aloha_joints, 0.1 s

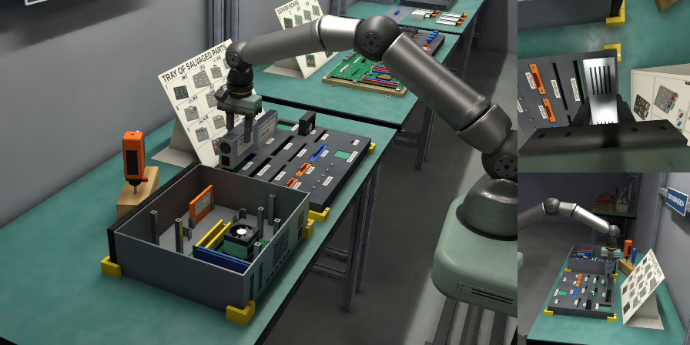R joints 5 52 1 60 -1 68 -92, 710 -48 128, 0 0 -100, 100 -3 0, 40. Torso joints 501. Base. Camera 92 1221 800, 35 -80 -49, -91 -42 3
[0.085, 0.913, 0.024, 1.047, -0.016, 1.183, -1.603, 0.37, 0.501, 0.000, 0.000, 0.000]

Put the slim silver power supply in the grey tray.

[0.090, 0.934, 0.025, 1.040, -0.019, 1.166, -1.608, 0.28, 0.501, 0.000, 0.000, 0.000]
